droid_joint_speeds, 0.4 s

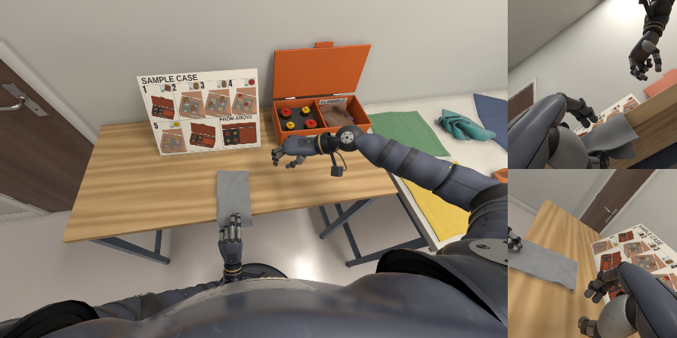R joints 33 57 -55 104 101 -38 -53, 473 -158 965, 11 29 -95, 33 89 31, 27, tips 15 26 124, 23 68 125, 6 68 126, -10 40 66, -22 39 59. L joints 6 5 -88 44 -112 -106 141, 340 22 836, 99 -9 -9, -9 1 -100, 47, tips 16 -18 124, 23 -79 125, 6 -80 125, -10 -40 65, -21 -39 59. Torso joints 830. Base. Head -8 58. Camera 118 -10 1526, 52 -7 -85, -14 -99 0

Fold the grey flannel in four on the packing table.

[0.00, 0.00, 0.00, 0.00, 0.00, 0.00, 0.00, 0.72, 0.000, 0.000, 0.000, 0.000, 0.000, 0.000, 0.000, 0.000, 0.000, 0.000, 0.000, 0.000, 0.000, 0.000, 0.000, -0.06, 0.16, -0.03, 0.36, -0.01, 0.08, -0.21, 0.48, -0.004, 0.035, 0.004, 0.004, -0.017, 0.002, 0.000, -0.016, 0.007, 0.000, 0.000, 0.005, 0.001, -0.001, 0.003, 0.000, 0.000, 0.000, 0.000, 0.00, 0.00]
